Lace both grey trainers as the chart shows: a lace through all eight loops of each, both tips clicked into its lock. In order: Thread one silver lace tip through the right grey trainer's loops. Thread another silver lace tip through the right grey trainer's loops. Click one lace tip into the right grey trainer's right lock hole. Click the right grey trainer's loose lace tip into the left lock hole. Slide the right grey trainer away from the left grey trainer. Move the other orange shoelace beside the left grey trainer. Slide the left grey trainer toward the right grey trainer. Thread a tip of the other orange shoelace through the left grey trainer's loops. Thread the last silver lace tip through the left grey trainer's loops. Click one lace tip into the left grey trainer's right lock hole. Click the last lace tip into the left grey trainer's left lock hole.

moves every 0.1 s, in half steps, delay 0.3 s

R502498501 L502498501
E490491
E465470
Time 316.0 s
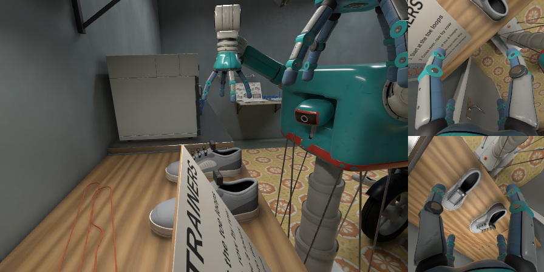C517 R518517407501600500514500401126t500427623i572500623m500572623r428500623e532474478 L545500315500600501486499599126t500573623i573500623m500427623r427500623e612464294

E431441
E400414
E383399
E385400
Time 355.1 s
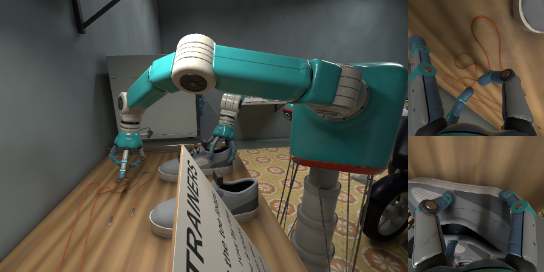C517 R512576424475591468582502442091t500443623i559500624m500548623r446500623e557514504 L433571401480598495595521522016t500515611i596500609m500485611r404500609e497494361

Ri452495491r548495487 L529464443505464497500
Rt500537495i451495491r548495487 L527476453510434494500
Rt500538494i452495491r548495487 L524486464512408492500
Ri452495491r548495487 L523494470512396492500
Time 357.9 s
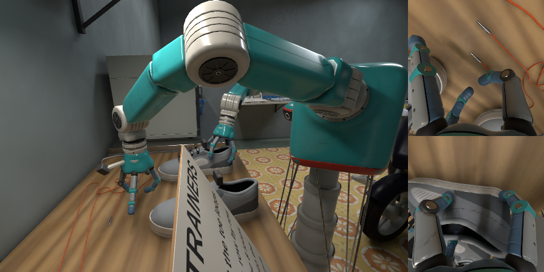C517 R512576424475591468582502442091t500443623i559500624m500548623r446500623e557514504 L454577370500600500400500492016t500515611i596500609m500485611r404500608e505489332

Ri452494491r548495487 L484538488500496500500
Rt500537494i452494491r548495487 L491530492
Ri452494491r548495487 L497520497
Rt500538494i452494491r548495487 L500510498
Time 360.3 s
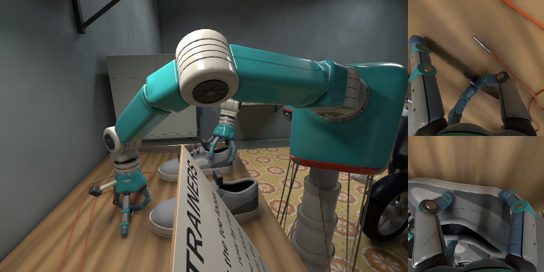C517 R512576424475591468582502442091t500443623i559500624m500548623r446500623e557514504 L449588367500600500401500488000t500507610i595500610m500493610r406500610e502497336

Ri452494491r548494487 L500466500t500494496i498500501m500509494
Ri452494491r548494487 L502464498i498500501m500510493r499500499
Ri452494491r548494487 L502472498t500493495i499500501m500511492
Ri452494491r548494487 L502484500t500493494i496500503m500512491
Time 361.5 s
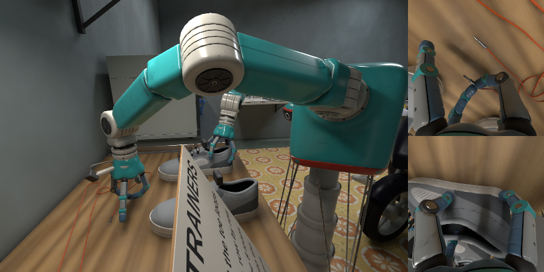C517 R512576424475591468582502442091t500443623i559500624m500548623r446500623e557514504 L449579367500600500400500491000t500506611i587500616m500493611r414500616e504492334

Ri452494491r548494487 L531456529500608498500
Ri452494491r548494487 L531454529500610498500t500488489i498500501m500519482r501500500
Ri452494491r548494487 L531454529500612498500t500487488i498500501r503500502
Ri452494491r548494487 L531456529500614498500i498500501m500520481r505500503
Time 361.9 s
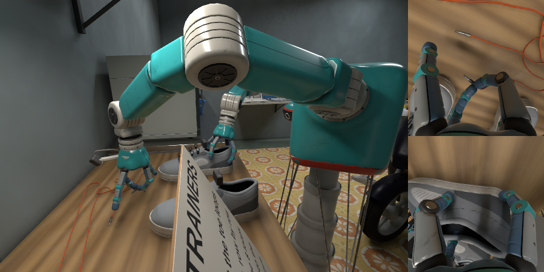C517 R512576424475591468582502442091t500443623i559500624m500548623r446500623e557514504 L453573371499600500409500541000t500506611i584500618m500493611r411500615e506489331

Ri452494491r548494487 L530456531500614498500i498500501m500521480r506500503e507486497
Ri452494491r548494487 L528462533503608497500t500486487i497500501m500522479e503486503
Rt500537494i452494491r548494487 L523472534506602493500t500485486m500522478r505500502
Rt500538494i452494491r548494487 L518486539509596488500
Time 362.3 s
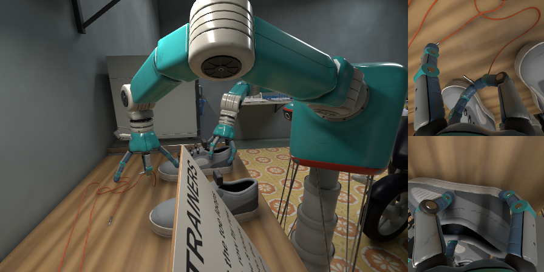C517 R512576424475591468582502442091t500443623i559500624m500548623r446500623e557514504 L459563377500600500469500595000t500506611i582500619m500493611r414500616e508486329

Ri452494491r548494487 L514498542512592482500t500484485i499500501m500523476r503500502
Ri452494491r548494487 L511506545513590476500
Ri452494491r548494487 L510508547513590476500t500483484i498500501m500524475r502500502
Ri452494491r548494487 L512510550511584476500i497500501m500525474r502500501e470524563
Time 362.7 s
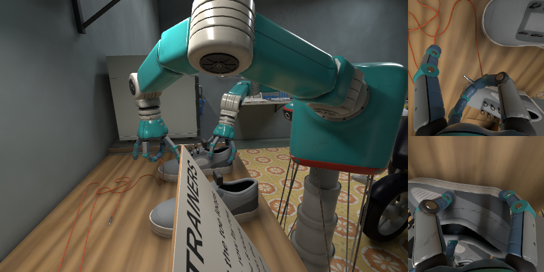C517 R512576424475591468582502442091t500443623i559500624m500548623r446500623e557514504 L464558385505600502543496590000t500506611i579500620m500493611r420500619e507485331

Rt500537494i452494491r548494487 L517514553507574475500
Rt500538494i452494491r548494487 L523520556500558473500
Ri452494491r548494487 L529526555489540473500t500483483r501500501
Ri452494491r548494487 L529524547486524479500
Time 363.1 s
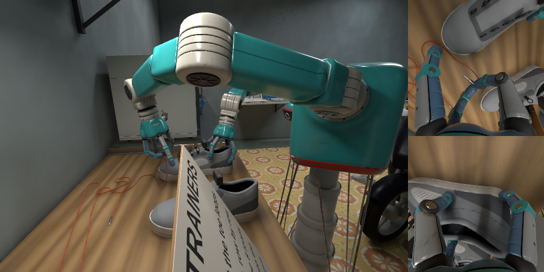C517 R512576424475591468582502442091t500443623i559500624m500548623r446500623e557514504 L468560396526596501589475539000t500506611i576500621m500493612r423500621e499492346

Ri452494491r548494487 L523516534491514486500
Ri452494491r548494487 L515510517495506493500
Ri452494491r548494487
Ri452494491m500458486r548494487 Lr499500499
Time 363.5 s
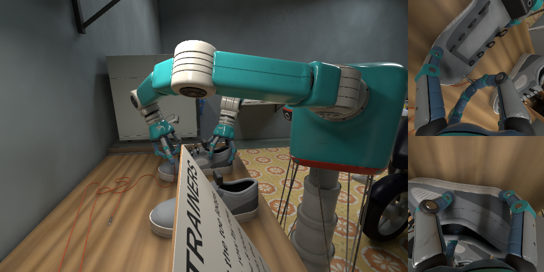C517 R512576424475591468582502442091t500443623i559500624m500548623r446500623e557514504 L473565406541590487591462517000t500506611i576500621m500493612r424500622e496498359

Ri452494491r548494487 L500496498500500500500
Ri452494491r548494487
Ri452494491r548494487 Lr501500500
Ri452494491r548494487
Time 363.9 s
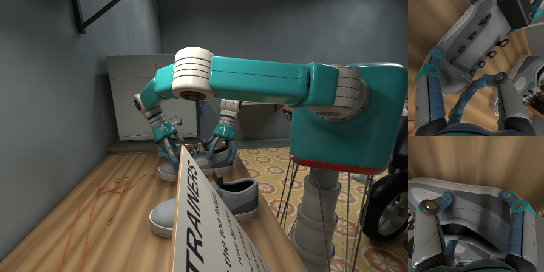C517 R512576424475591468582502442091t500443623i559500624m500548623r446500623e557514504 L475566409543589484590459515000t500506611i576500621m500493612r424500622e496500363

Ri452494491r548494487 L501498504
Ri452494491r548494487 L502502509498502500500
Ri452493491r548494487 L504504517496504499500
Ri452493491r548494487 L508506522496504499500
Ri452493491r548494487 L506506520
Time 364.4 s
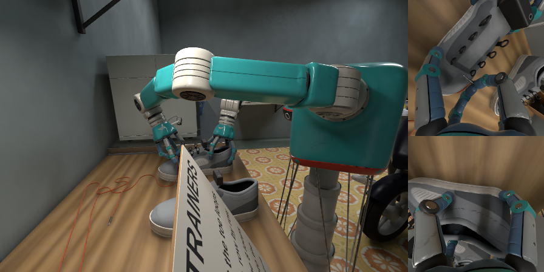C517 R512576424475591468582502442091t500443623i559500624m500548623r446500623e557514504 L475567409543589483590459515000t500506611i576500621m500493612r425500622e496500364

Ri452493491r548494487 L505504513498502500500
Ri452493491r548494487 L503500507
Ri452493491m500458487r548494487
Ri452493491r548494487
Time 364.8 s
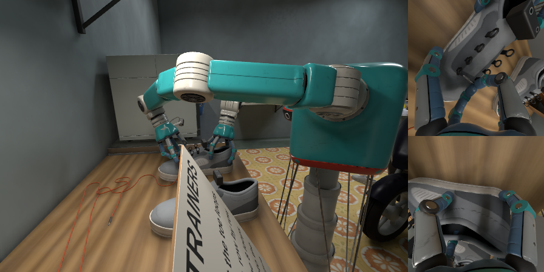C517 R512576424475591468582502442091t500443623i559500624m500548623r446500623e557514504 L476568413544588481590459514000t500506611i576500621m500493612r425500622e495501368

Ri452493491r548494487
Ri452493491r548494487
Ri452493491r548494487 L501500504
Ri452493491r548494487 L502502509500498500500
Ri452493491r548494487 L503504513502498500500
Ri452493491r549494487 L503504515504498501500
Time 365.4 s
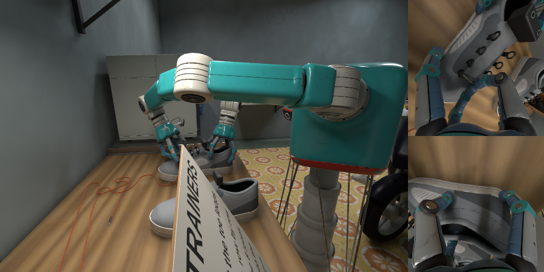C517 R512576424475591468582502442091t500443623i559500624m500548623r446500623e557514504 L476568414544588480590458514000t500506611i576500621m500493612r425500622e495502370

Ri452493491r548494487 L503504515
Ri452493491r548494487 L503504513
Ri452493491r548494487 L500500508502498500500
Ri452493491r548494487 L499496506504496501500
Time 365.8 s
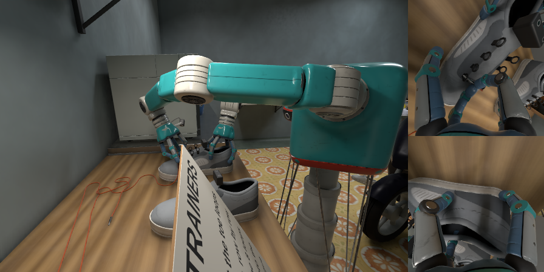C517 R512576424475591468582502442091t500443623i559500624m500548623r446500623e557514504 L476569416544588482590459514000t500506611i576500621m500493612r425500622e495503371

Ri452493491r548494487 L499494504510492502500
Rt500537495i452493491r548494487 L499496504517488506500
Ri452493491r548494487 L502498502523484507500
Rt500537494i452493491r548494487 L503500503523484505500e500492453
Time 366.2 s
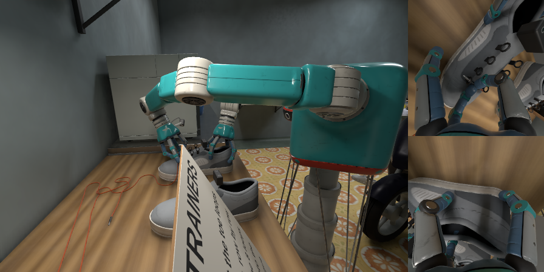C517 R512576424475591468581502442091t500443623i559500624m500548623r446500623e557514505 L476570418544588484590459515000t500505611i576500621m500493612r425500622e496504372

Rt500538494i452493491r548494487 L502500502516490503500
Ri452493491r548494487 L502498502
Rt500537495i452493491r548494487
Ri452493491r548494487
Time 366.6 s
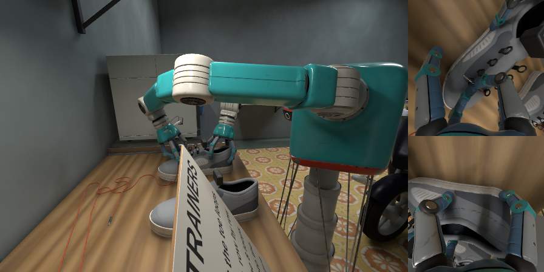C517 R512576424475591468581502442091t500443623i559500624m500548623r446500623e557514505 L476570420541591501590459518000t500505611i576500621m500493612r425500622e495502363

Ri452493491r548494487
Rt500537494i452493491r548494487
Ri452493491r548494487
Rt500538494i452493491r548494487 L502498498t500487487i504500498m500521480r495500498
Ri452493491r548494487 L503498497502498500500t500498495i513500493m500508492r488500494
Ri452493491r548494487 Lt500506499i518500489m500496498r485500491
Ri452493491r549494487 L503498497t500507500m500494500r486500490
